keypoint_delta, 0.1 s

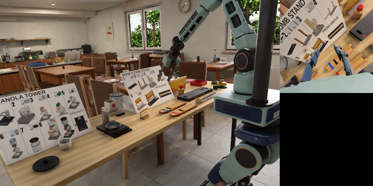R 152 278 1355, -26 84 48, 95 14 27, 62. Base. Camera 490, -2 26 96, 100 6 0

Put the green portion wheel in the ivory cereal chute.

R500500500 B514467500
